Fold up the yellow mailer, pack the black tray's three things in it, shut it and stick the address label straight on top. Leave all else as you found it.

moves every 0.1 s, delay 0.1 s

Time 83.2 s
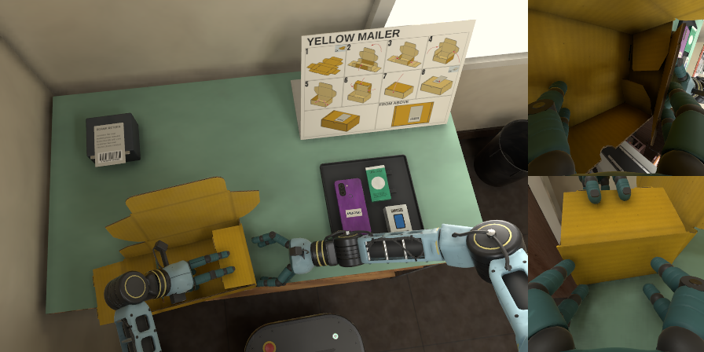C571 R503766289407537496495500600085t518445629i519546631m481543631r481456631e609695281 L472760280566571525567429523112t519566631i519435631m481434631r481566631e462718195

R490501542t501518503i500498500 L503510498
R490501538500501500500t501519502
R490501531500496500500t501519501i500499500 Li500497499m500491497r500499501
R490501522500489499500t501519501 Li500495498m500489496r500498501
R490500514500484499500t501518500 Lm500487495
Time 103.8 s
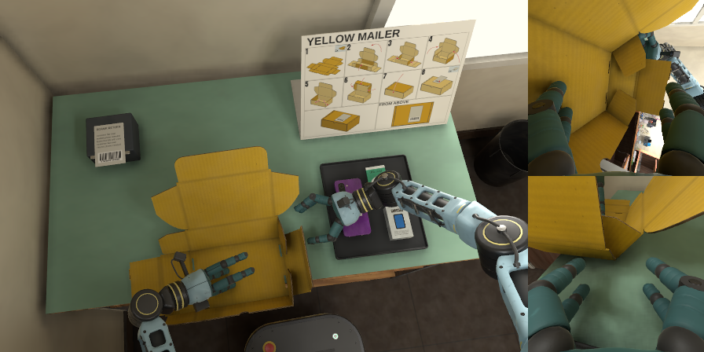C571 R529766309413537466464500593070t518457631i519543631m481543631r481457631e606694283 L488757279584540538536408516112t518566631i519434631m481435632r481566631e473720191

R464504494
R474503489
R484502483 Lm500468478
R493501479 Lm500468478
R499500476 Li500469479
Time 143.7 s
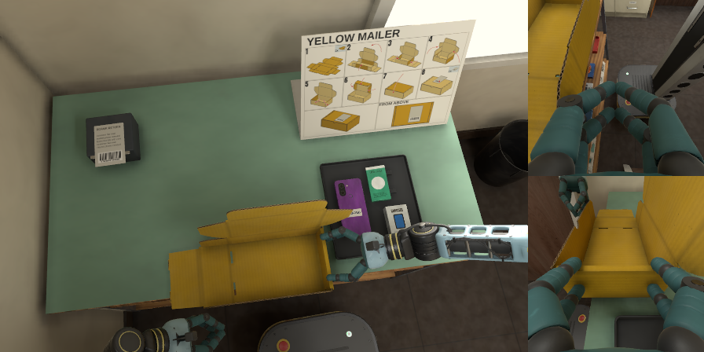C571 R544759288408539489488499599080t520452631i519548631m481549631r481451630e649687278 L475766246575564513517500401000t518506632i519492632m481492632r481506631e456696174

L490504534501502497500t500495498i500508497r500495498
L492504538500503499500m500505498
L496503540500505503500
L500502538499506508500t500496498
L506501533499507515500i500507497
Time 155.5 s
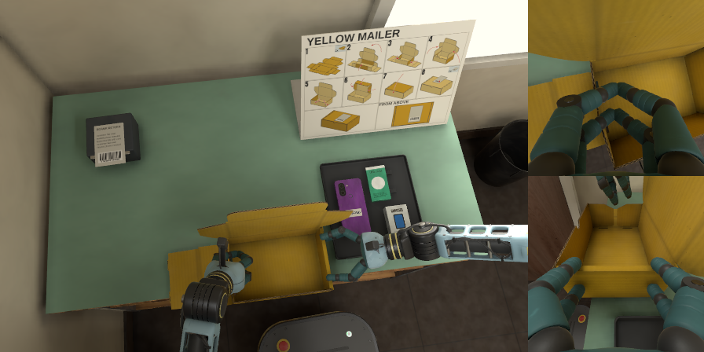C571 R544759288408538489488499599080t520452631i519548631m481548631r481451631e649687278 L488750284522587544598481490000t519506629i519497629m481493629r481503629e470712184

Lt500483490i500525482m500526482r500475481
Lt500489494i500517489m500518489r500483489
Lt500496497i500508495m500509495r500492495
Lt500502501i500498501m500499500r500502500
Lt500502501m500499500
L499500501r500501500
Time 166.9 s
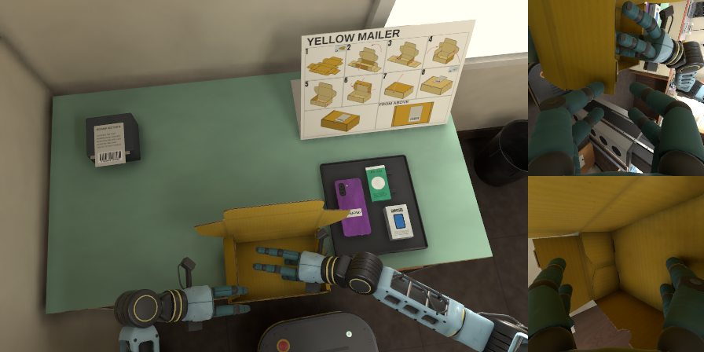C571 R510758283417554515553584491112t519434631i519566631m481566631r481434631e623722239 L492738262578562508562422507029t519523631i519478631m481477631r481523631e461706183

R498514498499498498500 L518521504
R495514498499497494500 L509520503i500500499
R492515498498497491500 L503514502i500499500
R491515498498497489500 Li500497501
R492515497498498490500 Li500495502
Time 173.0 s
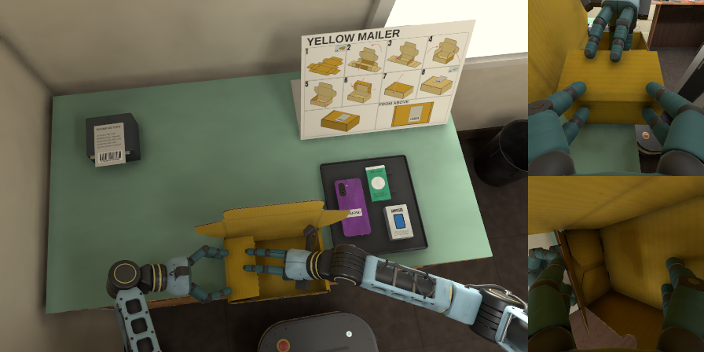C571 R507759283429570509570571491112t519434632i519566631m481567631r481434631e618719253 L480755278591539510511500401070t519543631i519457631m481457631r481542631e462713207

R492515496500497491500m500502499 L501503501r500503501
R490517495500496486500m500502499 L501502500500500499500r500503500
R488519494501495483500
R488519494501494482500 L501501500
R489519493502494482500m500504498
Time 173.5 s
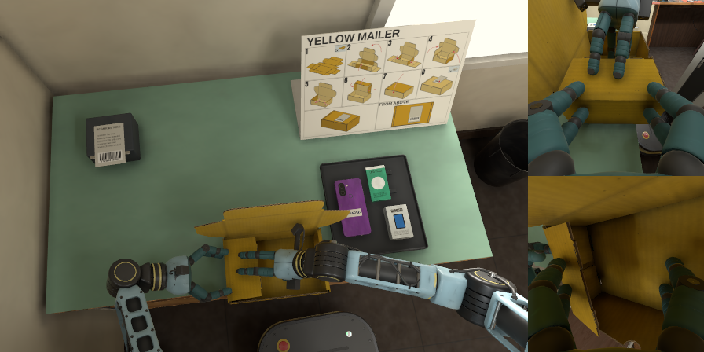C571 R504763282448585505585553496112t519434631i519566631m481565631r481433631e608714262 L479756279592539510511500401072t519544631i519456631m481457631r481545631e462713208

R489518493503494483500 Lr500501500
R490518492504493484500t499501500m500505498 L501500500500500500500
R488517491505492483500t500499500m500507498r500505502e462486502 Lr500499500
R488517491506492483500i500499500m500508498r500507503 L503505500m500498500
R488516492506493484500 L503509500r500498500
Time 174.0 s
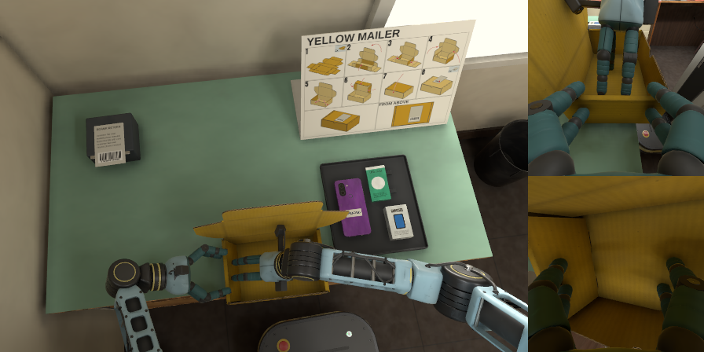C571 R502765281464593503593536505112t518435631i519567631m481562632r481438632e598711264 L479756279591540510511500401072t519544631i519456631m481457631r481546631e462713208

Rm500510497r500495499 L503513500r500497500
R493513495t499494497r500491497 L504515500m500498501r500497501
R495512496t499490497m500507497r500487496e485499493 L504512501m500499501
R496511497t498489496r500485495 Lr500496501
R497510497t498487496r500483494 L504507500m500500501
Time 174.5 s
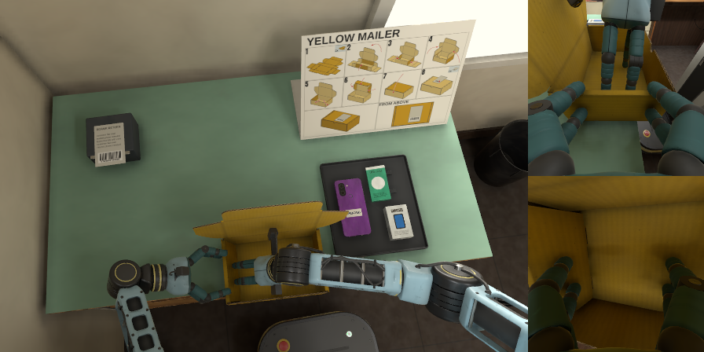C571 R502766280471595505595529509109t520441633i519566631m481569630r481444634e592708265 L479759279591540510511500401072t519544631i519456631m481455631r481546631e462713209

R497510497t498487495m500503498r500482493e489500493
R497509497t498487495m500503498r500482493e491502491 Lm500501501r500495501
R497509497t497487494r500481492e492503491
R498508497r500481492e493502493 Lt499500500r500494501
R498508497t497488494m500505498r500481491 Lm500502501
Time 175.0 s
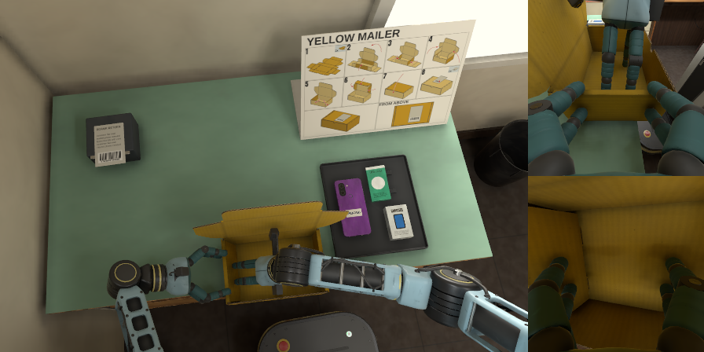C571 R503767280473596506596526509112t519435631i519566631m481565631r481439632e592710262 L479759279591539510511501401072t519544631i519456631m481455631r481546631e462713209

Rm500506498r500481492 Lt498500500
Rm500507498r500481491 Lr500493501
R496507497r500481491 Li500501500
Rm500508497
Rt498492497r500481491 Lm500503501r500492501
Rm500509496r500481490 Lt498499500
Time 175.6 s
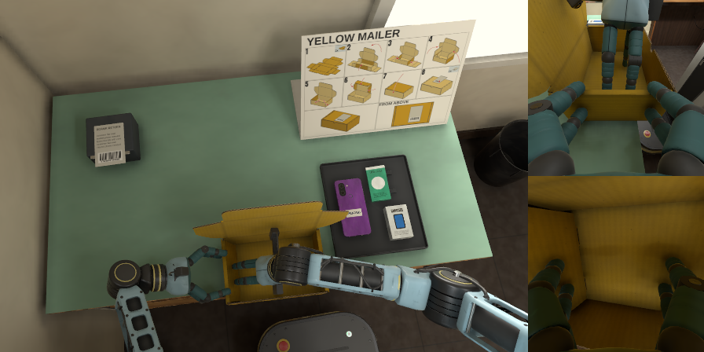C571 R504767280475597505597525509112t518432630i519566631m481564632r481436632e592710261 L479759279591539510511501401072t519544631i519456631m481455631r481546631e462713209

Rt499493497m500510496r500480490 L504505500t498501500i500498500m500501501r500493501
L504502500m500501502
Rt499494497m500511496r500480489 L504500500t497502500
Re497494508
Rt499495498m500508496e497490514 Lt498502500i500497501
R493507497m500505497r500479488 L505498500t498502500
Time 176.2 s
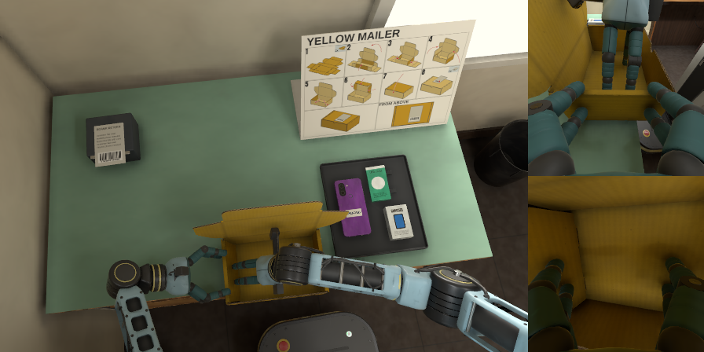C571 R504767280474597505596525509112t518432630i519566631m481569631r481436632e593710262 L479759279591540510511500401072t518544631i519456631m481455632r481545631e462713209

R491507496501498498500m500504497 L505495500i500497500m500501500
R489507496t500495498r500479488 L505494501t499502500m500501500
R487507496501497497500t500496498m500501499r500479488 Lr500496500
R487507496m500499500e480491499 Li500500499m500501500
R486507495t501495498m500498501r500478488e479489501 Lt501500500i500501500
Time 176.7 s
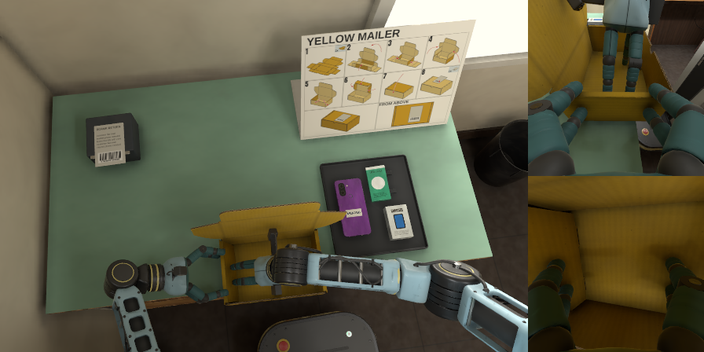C571 R502767280474596505596526510112t517434631i519566631m481572628r481436631e592708265 L477757278591541510511500401077t517546631i519453631m481455631r481544631e461713208

R488508495m500496502 L511500501t502499500r500497501
Rm500495503r500476488 L512503501i500501500
R491508496m500493504 L512505501r500497502
R491508496m500491504r500474487 L512508501m500500501
Rt502492496m500490504 L513510501r500498502
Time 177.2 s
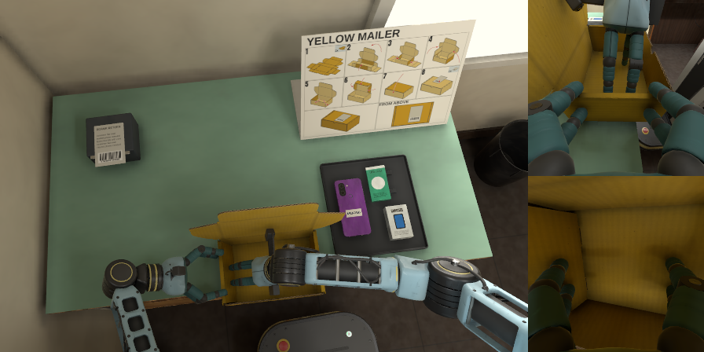C571 R501767280473596505596526511112t518436632i519566631m481573628r481437632e591706267 L477757278591541510511500401075t519546631i519454631m481455631r481544630e461712209

Rt502492496m500489504r500474485 L513512501
Rt502492496m500489504r500473485 L513512501
R492508496m500489504r500473484
R493508496t502492496m500488505e486500492 Lr500497502
R493508496m500488505r500473484
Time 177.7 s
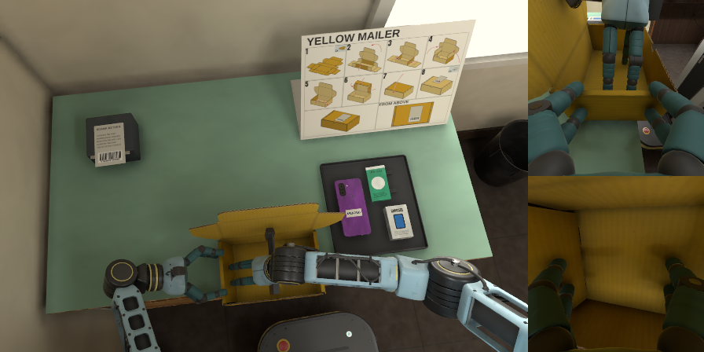C571 R502767280474596504596526511112t519434631i519566631m481569629r481436633e591706267 L477759279591541510510500401075t519546631i519455631m481455631r481545631e461712210

R494508496t501493497r500473483
R494508496m500489504r500473483e490502492
R495508496t500495498m500489504e491502492 Lt499500499r500497502
R495508496t500496499r500474483
R496507496t500497499r500475483 Lt498500500m500500502
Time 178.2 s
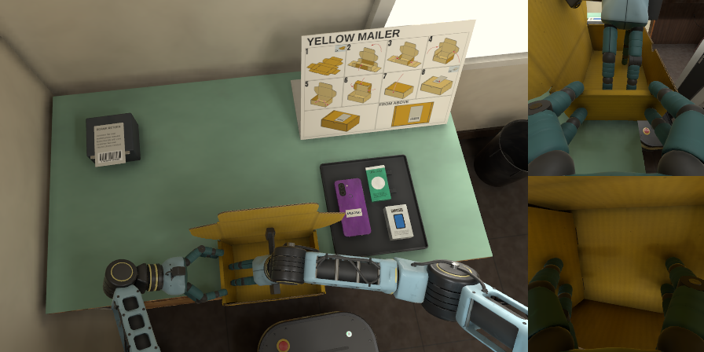C571 R502767280475597504596524511112t519431630i519566631m481566631r481433632e591707265 L477759279591540510510501401075t519546631i519455631m481455631r481545631e461713210

R496507496502499499500t500498499m500490503e494503492 Li500499500
R497507496t500499500
R498507497t499500500r500477484 Lt498499500r500497502
R498507497t499501501r500478486
R499506497t499502500m500492502r500479486e499504493
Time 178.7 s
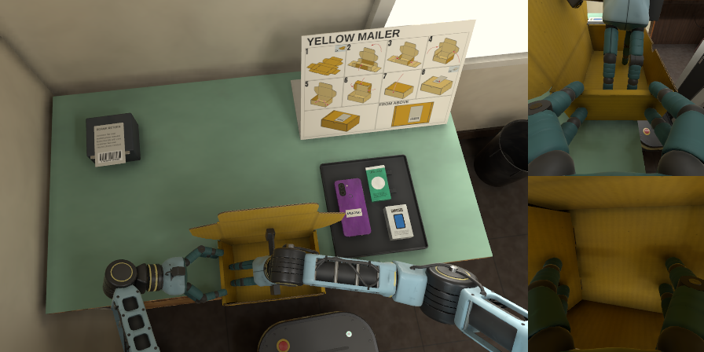C571 R503767280477597505597522511112t519430630i519566631m481564632r481430629e590708264 L477759279591540510510501401075t519546631i519455631m481455631r481546631e461713210

R499506497t499503501m500493503r500480488
Rt500503501m500494502r500481489
Rm500495502r500483490
Rm500496501r500484490
Rm500497501r500485491
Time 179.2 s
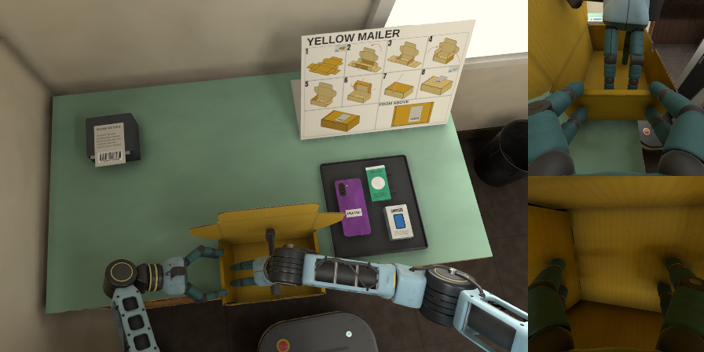C571 R503767280478597505597521512112t519434631i519566631m481563632r481429628e590709263 L477759279591540510510501401075t519546631i519455631m481455631r481546631e461713210

Rr500485492 Lm500499501
Rm500498501r500486493 L513507500t497500501i500496501m500497501r500499502
Rr500487494 L513504500t497501501i500496501
Rm500499501 L513501500i500496500
Rm500499501r500488494e499497504 Li500496499m500496500r500500501
Rr500488494e498492510
R497507498m500498501 L511499501t498502499i500498499m500498500
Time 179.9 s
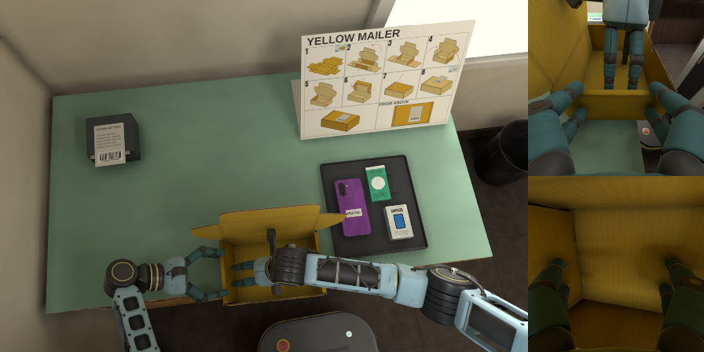C571 R503767279476597504597523512112t519434631i519566631m481565631r481432630e592709264 L477759278591541509510500400075t519546632i519454632m481455632r481545632e461713209

R495507498r500487494 L510496501t500497499i500505500m500505500r500495500
R492508498r500487494 L510494501t500493500i500512500m500512500r500489500
R490508497r500487494 Li500510500m500510500r500489500
R489508497 L510497500t500498500i500504500m500507500r500492500
L510501501t500507500i500491500m500496500r500502500
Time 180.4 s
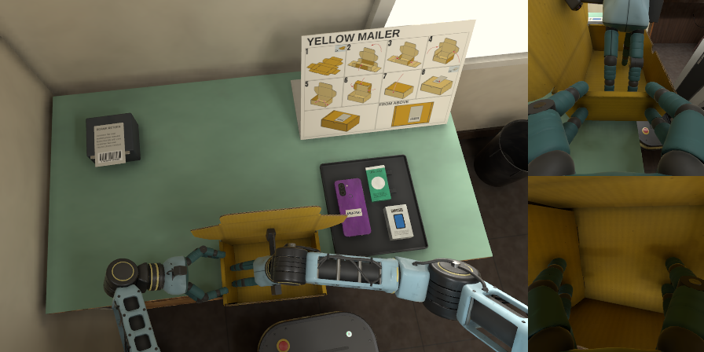C571 R502767279474596504596525512112t519435632i519566631m481568631r481436632e592708266 L477758278591541509510500400061t518540632i519463631m481456631r481545631e461713209

Rm500495502 L510505501
Rt500496498m500494502r500482491 L510507501m500495500
Rt500495498r500481490 L510509500m500494500
Rt500495498m500493502r500480490 L511511500m500494500r500503501
R494509498t500494498r500479489 L510511500m500494500
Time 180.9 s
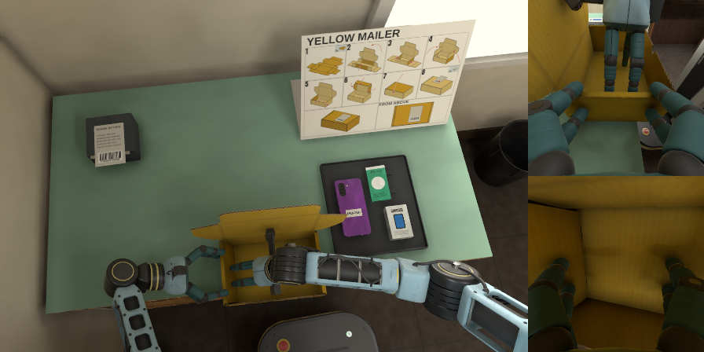C571 R502767279473596504596526512112t519437632i519566631m481568630r481438633e591707265 L477758279591541509510500401077t518547632i519454631m481455631r481546630e461713210

Re488500492 Lm500495501
R495509498t500494498m500493503r500479489 Lt500500499i500499500m500495501
R496509498t500494497m500493503r500479489 L510508501r500502502
R496509498t500494497r500479489 Lt499500499m500495501
R497508498r500479489e492501493
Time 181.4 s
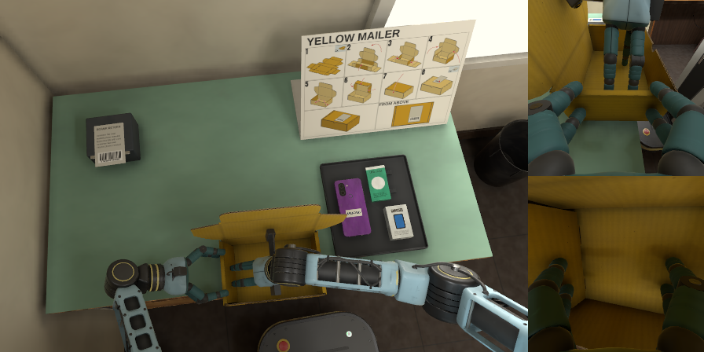C571 R502767279475597505596525512112t519435631i519566631m481566631r481435631e591708264 L477759278591540509510501401077t519547631i519453631m481453631r481547630e461713210

R497508498t500495498e494502492
R498508498r500480489 Li500498499
R499508498
R499507498m500497501
R499507498t500497499m500498501 Lt498500501m500494501
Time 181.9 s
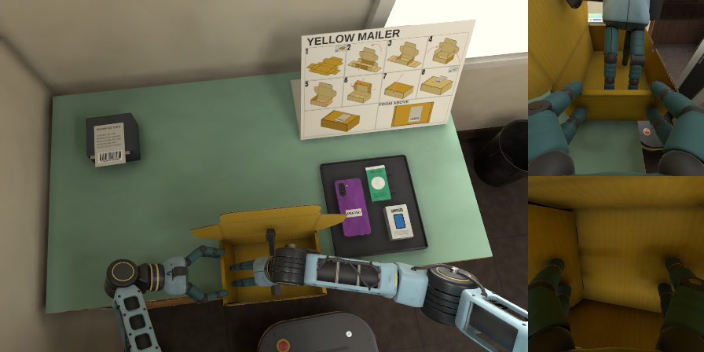C571 R503767279476597505597523512112t519432630i519566631m481563632r481433630e591709263 L477759279591540509510501400077t519547630i519454631m481454631r481548631e461713210

Rt500498500m500499500r500482491
Rt500499500m500501500r500483491
Rr500484491 Lm500493500
Rt500501500m500503499r500485491 Li500497500
Rt500501500m500504499 Lt497500500
Rt500502501m500504499r500485492
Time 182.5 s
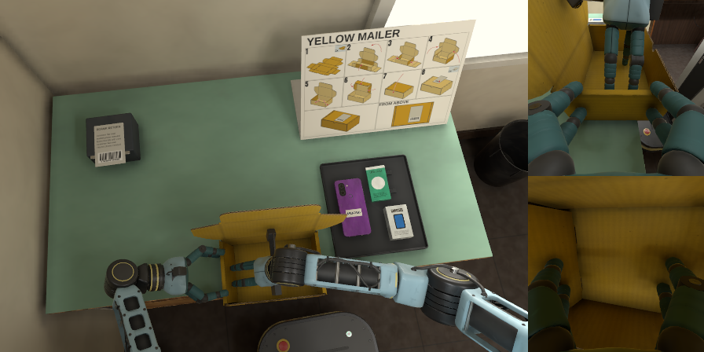C571 R503767279477597505597523512112t519432630i519566631m481563632r481432630e591709263 L477759279591540509510501401078t519547631i519453631m481454632r481547631e462713210

Rm500505499r500485492 L510504501
Rt500502501m500505498r500485492 L510501500
Rm500506498r500485492e498497503 Lm500492499r500501501
Rm500506497r500485492e498493509
R498507498m500506497r500485492e496491511 L510500501
R496508498m500507497r500485492e492493504 L510496501t497500499i500497500
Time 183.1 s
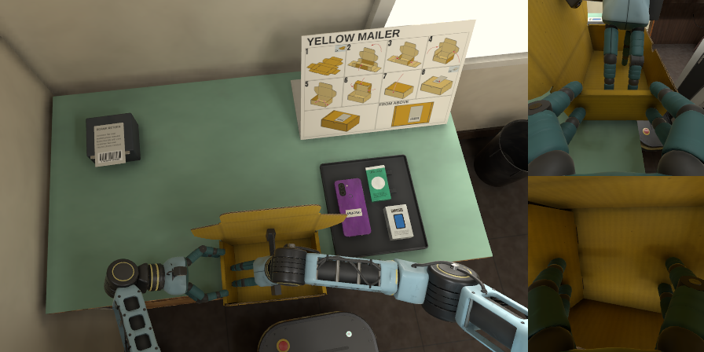C571 R503767279476597504597523512112t519434631i519566631m481564632r481433631e592708265 L477759278591541509510501400078t519547631i519453631m481452631r481547631e462713209

R493508498e488496497 L509494501
R491508497 Lm500496500
R489508497r500484492 L509496500i500500499m500498500
R488509497t500498499 Li500502500r500499501
R487509497r500481491e479492498 L510499500t502500500m500501500r500498501
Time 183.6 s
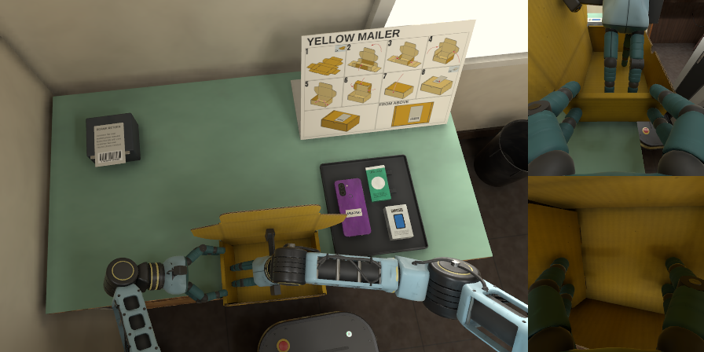C571 R502767279474596504596526512112t519437633i519566631m481568630r481437632e592707266 L477757279591541509509501400080t516547631i519451631m481447631r481549631e461713209

Rt500495497 L510502501m500503501
Rt500492497m500499500r500477489 L510506501m500504501r500497501
Rt500490496m500498501r500475488 L511508501m500506501r500496501
Rt500489496m500497501r500473487 L511510500m500506501r500495501
Rt500488496m500496502r500472487 L511513500m500507502
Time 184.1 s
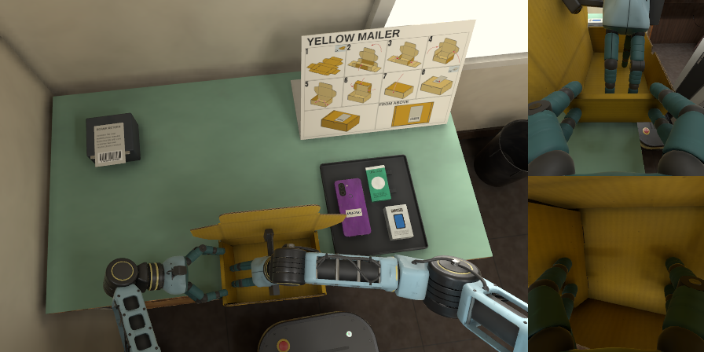C571 R501767279473596504596527513109t519440633i519566631m481571629r481440633e591706267 L477757279591541509509501400078t518547631i519453631m481447630r481550630e461713209

Rt500487495m500495502r500472486 L511513500m500509502r500494502
R491509498t500486495m500495502r500471485 Lt501500501m500510502r500493502
R491509498m500495502r500471483 Lm500511502r500492502
R492509498t500487494m500495502r500470482 Lm500512502r500491502
R492509498t500486494m500495502r500470482e487500491 Lm500513502r500490502
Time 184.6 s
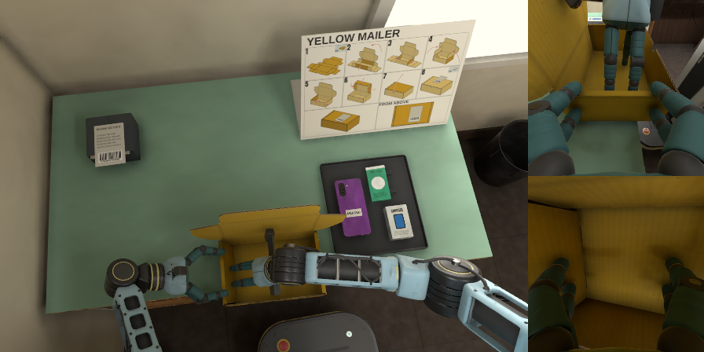C571 R502767279473596504596526513112t519437632i519566631m481568630r481438633e591706267 L477759279591541509510500400078t519547631i519453631m481447630r481551630e461713210

R493509498t500486494m500495503r500470482 Lm500514502r500489502
R493508498r500470482 Lt499500500m500515502r500488503
R493508498t500487494 Lm500516502
R494508498r500471482e491502491 Lm500517502r500487503
R494508498t500488494e492504489 Lm500518502r500486502
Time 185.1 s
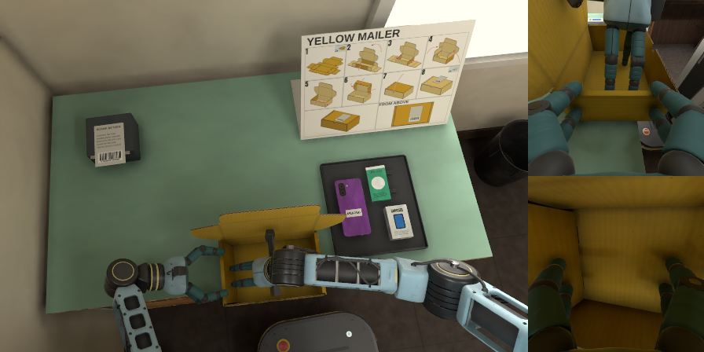C571 R503767279476597505597523512112t519433631i519566631m481564632r481434632e590707266 L477759279591540509510500400078t519547631i519453631m481448630r481551631e461713210

R495508498m500499500r500472482e493504489 Lm500519502r500485502
R495508498e495503492 L511508500m500520502r500484502
R496508498t500490495m500501499 Lt498500500r500483502
R496507498t500491495m500502499 Lm500521502
R497507498t500492496m500503499 Lm500522502r500482502
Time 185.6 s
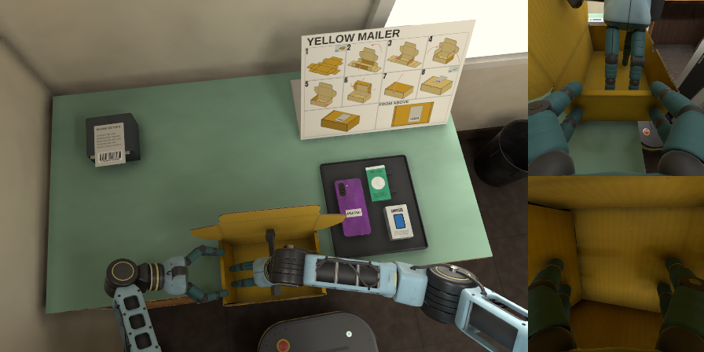C571 R503767279477597505597522512112t519431630i519566631m481562632r481432631e590708264 L477759279591540509510500400078t519548631i519453631m481449631r481551631e461713210

R498507498t500493496m500504498r500475483 Lr500481502
Rt500494497m500505498e499504493 Lm500523501r500480502
Rt500495497m500507498r500477484 Lt498499500r500479502
R497506498t500496498m500508498r500478485 Lm500524501r500478502
Rt500497498m500509497 Lm500525500r500477501
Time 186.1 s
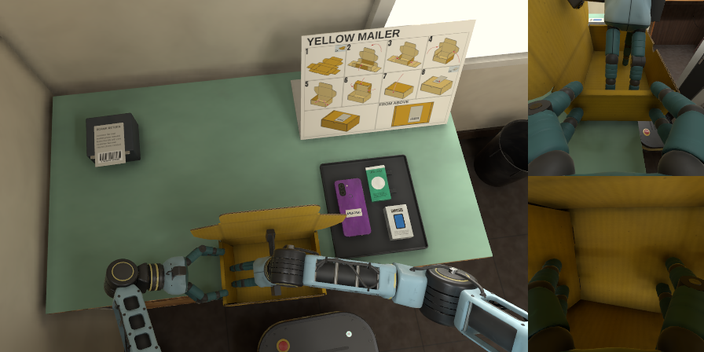C571 R503767279478597505597521512112t519430629i519566631m481561633r481431629e590709263 L477759279591540509510500401078t519548631i519453631m481449631r481552631e462713210

Rt500498499m500510497r500479487 Lr500476501
Rm500510496 Lm500526500
R498506499t500499500m500510496r500480488 Lr500475501
R500507499501500501500m500510496r500480489 L511506500t498499500m500525500r500474500
R502507499501501500500t500500501m500510495r500481489 L512502500m500526500
R503508500501501499500t500501501m500510496r500481490 L513499500r500473500
R504508500501501498500t500503501m500509496r500483490 L513496500t498499500i500499499m500526499r500473499
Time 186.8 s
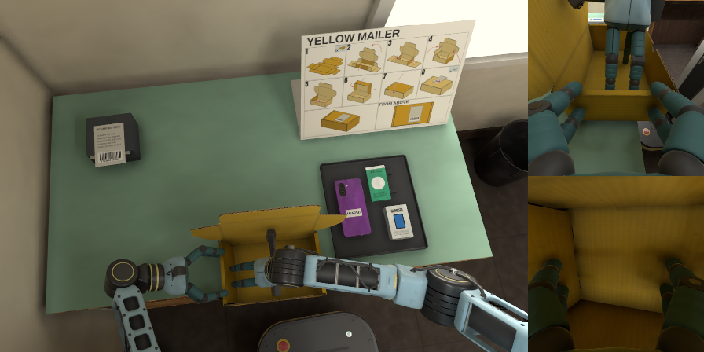C571 R504768279478597505597521511112t519430630i519566631m481567630r481429629e591709263 L477759279591540509510500401078t519547631i519453631m481453631r481549631e462713210

R504507500502501497500t500503501m500505498r500485491 L514493500t498499500m500522499
R504507499502501496500t500503501r500487492e493500494 L513491500m500516499
R502507499m500501500r500488493e491500493 L512492500m500508500r500481500
R500507498502501496500m500499500r500490494 Lt501501500i500501500m500501500r500486500
Rr500492495 Lt502501500i500501501m500495501r500491501
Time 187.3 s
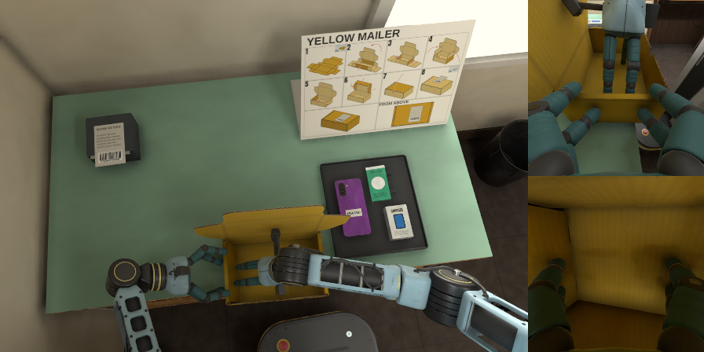C571 R506768280479598505597521511112t519434631i519566631m481572629r481426628e593711262 L479756278591541508509500400078t517546631i519452630m481472631r481534631e462713207

Rm500497501r500494496 Lm500491501r500495501
Rm500496501r500495497 Lm500488501r500498502
Rm500495502r500494497 Lm500486500r500501502
Rm500493503r500494497 Lm500486499r500504502
Rm500492504r500494498 Lm500490499r500507502
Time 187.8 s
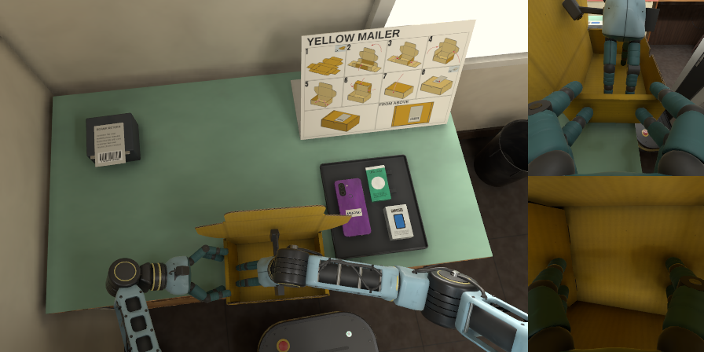C571 R506769279480598506598519511112t519434631i519566631m481573628r481431629e592710261 L479756278591540508509500400078t519547631i519453631m481458632r481534631e462713208

Rm500490505r500494498 Lr500509502
Rm500489505 Lm500498500r500511501
Rm500487506r500493497 Lr500512500
Rm500486506 L506500500r500512500
Rm500484506 Lr500512500
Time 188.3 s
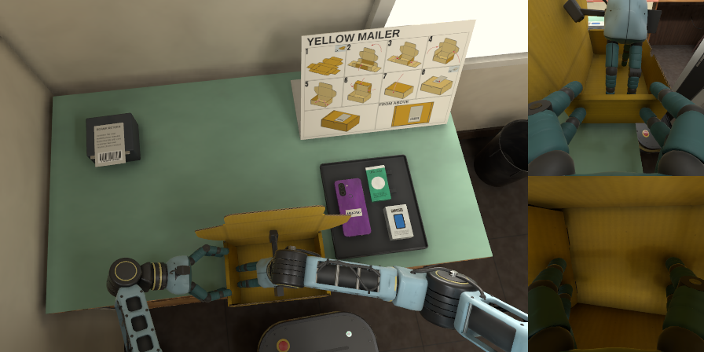C571 R506769279482598506598517512112t519434631i519566631m481573628r481434632e591710261 L480756279591540509509501400078t519547631i519453631m481454631r481540632e462713208

R498503500m500483506 Lr500513499
R496503499501503502500m500482506e497499501 Lm500499500r500514499
R494502498501504503500m500482506r500491496e498499502 Lr500514498
R492502497501504504500m500481506 L506500499500500499500m500498500
R491502497501504505500m500481506r500489495 L505500500500501499500r500509499
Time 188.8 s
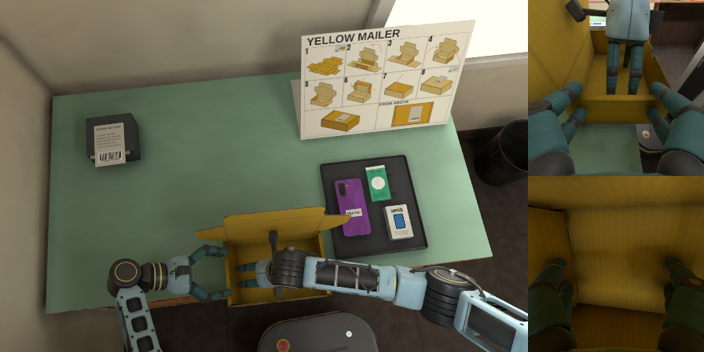C571 R505769279482598506598518510112t519435632i519566631m481569630r481437633e591710262 L480756279591540509510500401078t519547631i519453631m481453631r481551631e462713207

R489502497501504505500t500498499m500481506r500487494e497499500 L505500500500502499500r500506499
R488502498500504505500m500480506r500485493e497497501 Lr500503500
R488502499500503506500t500495498r500483492 L505500499500502499500r500501500
R488501499500503507500m500479507r500482491 Lr500499500
R488501500t500493498m500478507r500480491 Lm500500501r500499500
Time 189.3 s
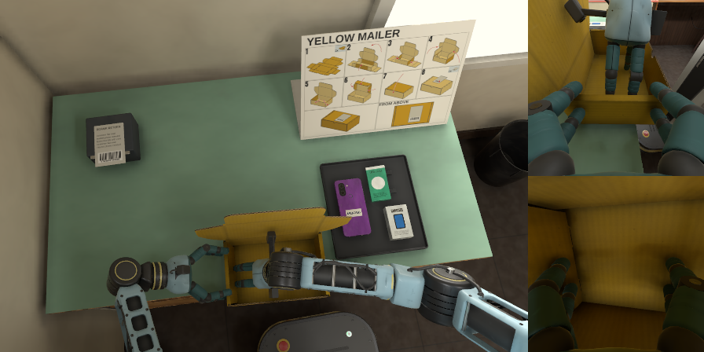C571 R503768278480598506598520506112t519438632i519566631m481570629r481440633e589708263 L480756279591540508509501400078t519547631i519453631m481451631r481552631e462713208

R489501500501502507500t500493497m500477507r500480490e501499501 Lm500501501r500498500
Rm500476507r500481490 Lr500498501
R494502500501501506500t500494497r500481490 Lm500503501r500497501
R495502500t500493497m500475507r500480490 Lr500497501
Rt500492497r500479490 Lm500504501r500496501
